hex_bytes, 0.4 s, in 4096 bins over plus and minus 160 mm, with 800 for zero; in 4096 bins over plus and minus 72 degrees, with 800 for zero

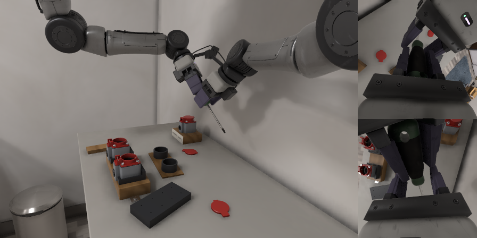R 89 145 671, -48 75 46, 69 0 72, 50. L 69 119 692, 45 76 -47, -35 -34 -87, 33. Base. Camera 372, 1 30 95, 100 -4 0

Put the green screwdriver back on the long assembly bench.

80180681D800800800E54800800800800800800FFF800800800
